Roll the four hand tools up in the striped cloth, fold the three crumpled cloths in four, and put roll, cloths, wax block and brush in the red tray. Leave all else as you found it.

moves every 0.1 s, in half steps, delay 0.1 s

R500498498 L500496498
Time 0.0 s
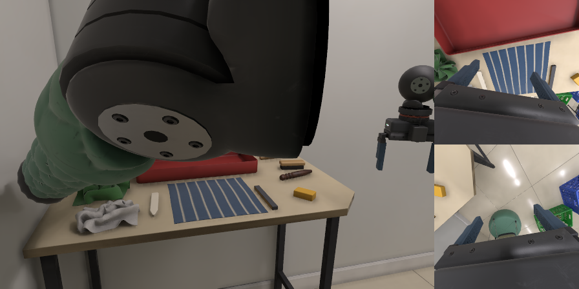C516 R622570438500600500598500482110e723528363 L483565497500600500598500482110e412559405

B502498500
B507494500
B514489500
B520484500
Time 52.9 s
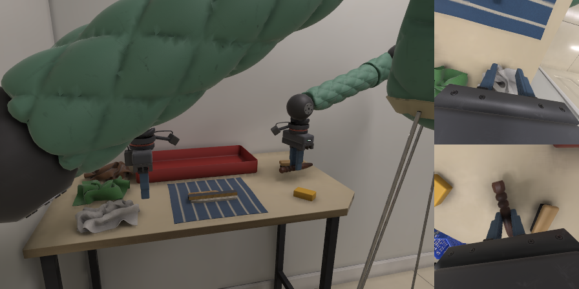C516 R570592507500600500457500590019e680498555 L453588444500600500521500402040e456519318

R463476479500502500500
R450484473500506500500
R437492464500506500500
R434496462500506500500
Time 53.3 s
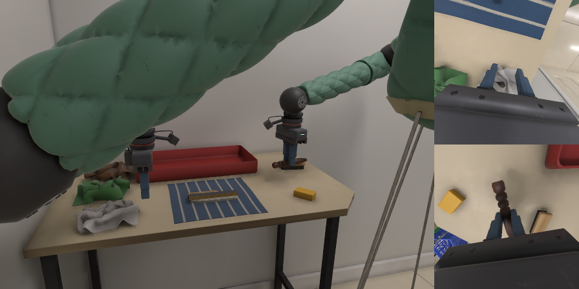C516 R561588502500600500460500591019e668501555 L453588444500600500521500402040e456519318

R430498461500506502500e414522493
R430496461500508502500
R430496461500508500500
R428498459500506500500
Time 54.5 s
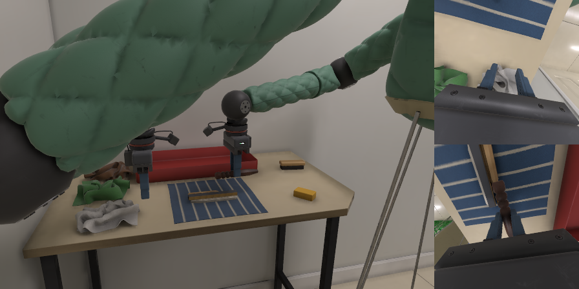C516 R512588476500600500474501597019e616514540 L453588444500600500521500402040e456519318

R439500467500506500500
R448502470502504500500e437506466
R463508477502504502500e454506473
R478512486
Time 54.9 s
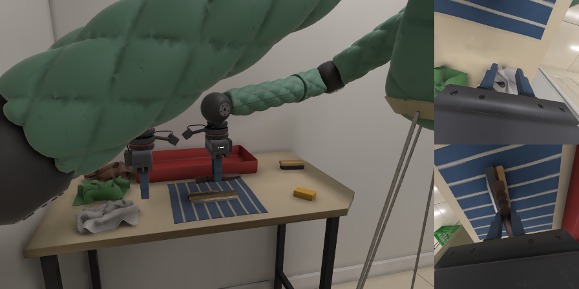C516 R499589468500600500478500598019e604516534 L453588444500600500521500402040e456519318

R493516495
R500520500
R504520501
R504518501
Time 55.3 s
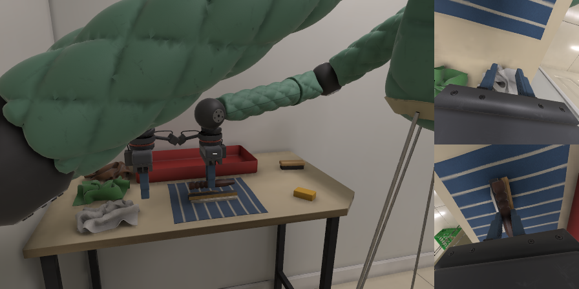C516 R496594467500600500479500598019e604518532 L453588444500600500521500402040e456519318

R502510498
R502504498
hold
hold
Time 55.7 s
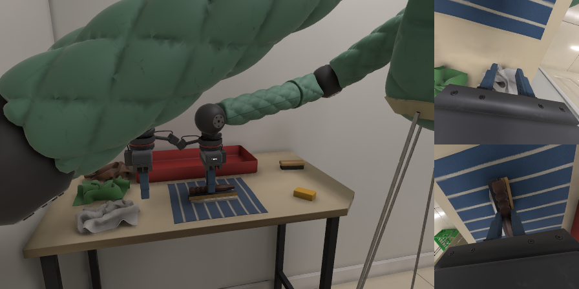C516 R496596467500600500479500598019e604519531 L453588444500600500521500402040e456519318

hold
hold
R502500500
R502502500500500500510
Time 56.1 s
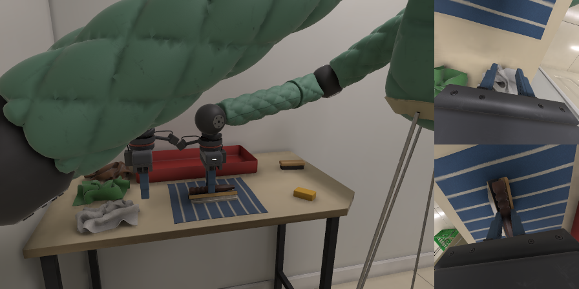C516 R497596467500600500479500598019e604519531 L453588444500600500521500402040e456519318

R502500498500500500508
hold
hold
hold
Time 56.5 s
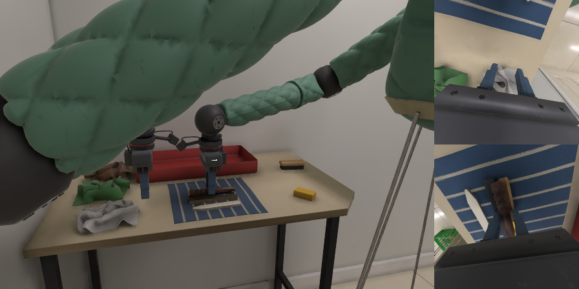C516 R496597467500600500479500598028e604520531 L453588444500600500521500402040e456519318

hold
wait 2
R502490500
R502482500
R504472501
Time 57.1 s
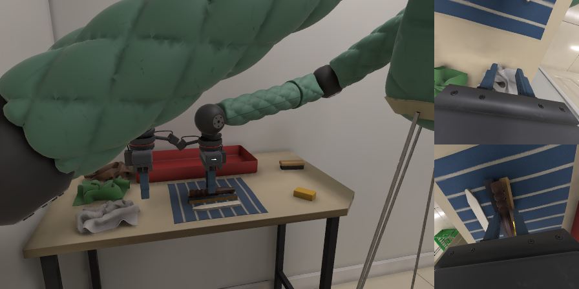C516 R496595467500600500479500598027e604519532 L453588444500600500521500402040e456519318

R507466497500500500503
R518470489
R534482478500500500505 L506498499
R553492465e515506505 L521500494
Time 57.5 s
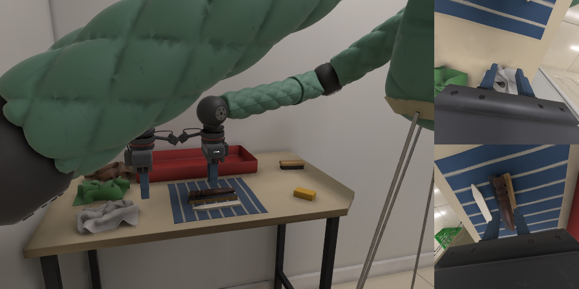C516 R500590465500600500479500598033e605518533 L453588444500600500521500402040e456519318

R567498453500500500503e522512504 L539502487
R574502448e524518500 L558506480
R575504446498500500503e527520499 L576510475
R575504446 L585514471
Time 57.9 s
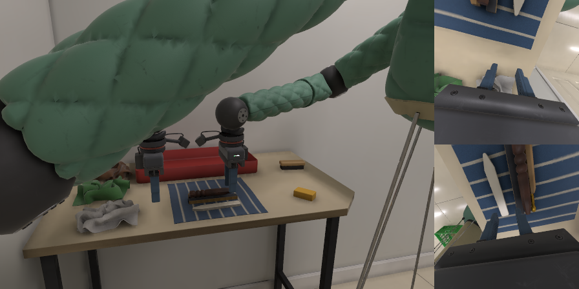C516 R513590456499600500479500598040e610520534 L463590440500600500521500402040e457519316

R572508452 L580514474
R558516462 L565520479
R539524473 L545524486
R523528484 L526526490
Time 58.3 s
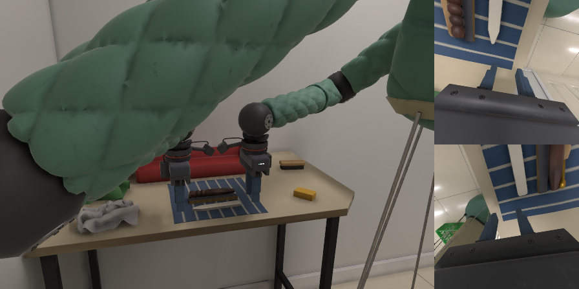C516 R528594446500600499479500598039e618526533 L479595435500600500521500402040e461523311

R509524496 L509520497
R502514500 L502510500
hold
hold
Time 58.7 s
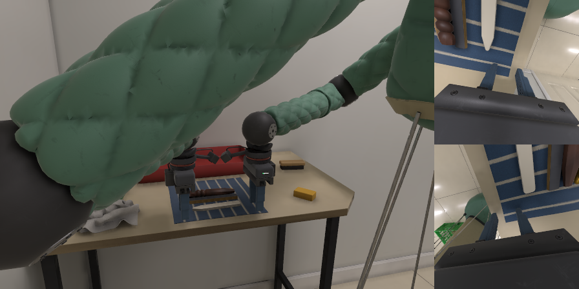C516 R528598445500600499479501598039e618528532 L480598435500600500521500402040e462524312

hold
L502496498
hold
hold
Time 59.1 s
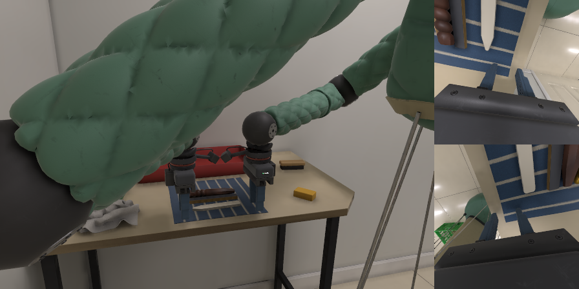C516 R528598445500600499479501598039e618528532 L480598434500600500521500402040e462524311

hold
hold
hold
hold
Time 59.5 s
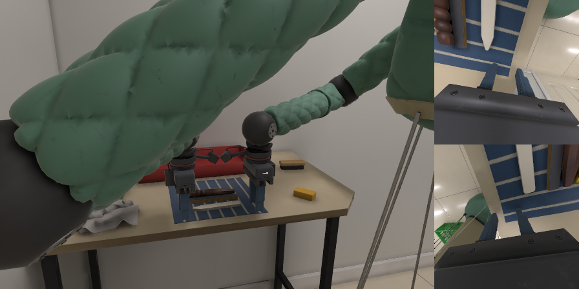C516 R528598445500600499479501598039e618528532 L480598434500600500521500402040e462524311

hold
hold
hold
hold
R502512498504500501500 L502512500504500501500
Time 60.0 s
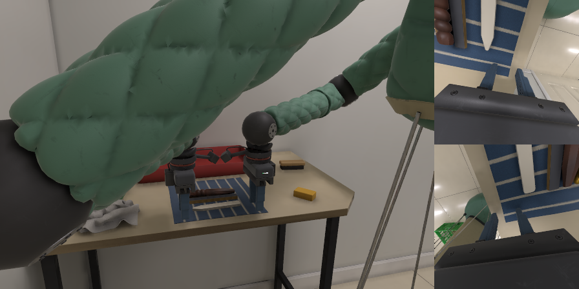C516 R528598445500600499479501598039e618528532 L480598434500600500521500402040e462524311

R502524498508500501500 L502524502508500501500
R502520498 L502518500
R502508498e492498499 L502506500
R504504501 L504504501
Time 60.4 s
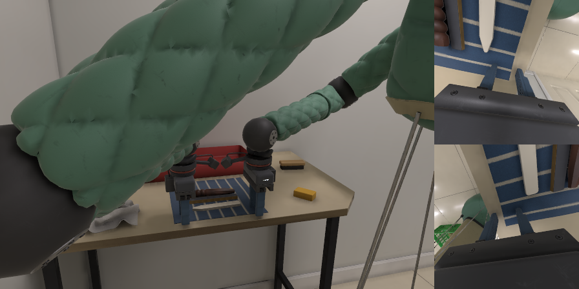C516 R528602445499600503479497598039e617529531 L480602435500600503521503402040e463525310

R502502502 L504504501
R502502500
R502500500
hold
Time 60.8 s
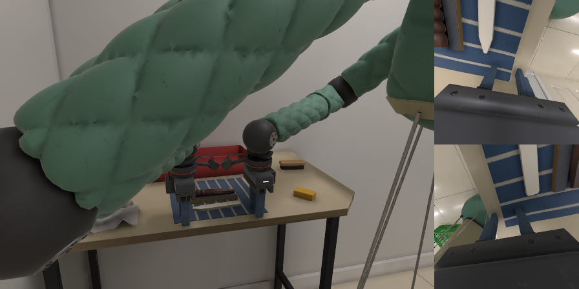C516 R528603445499600503479497598039e617529531 L480603435499600503521503402040e463525310

hold
hold
R502500500502500500495 L502500500500500500494
hold
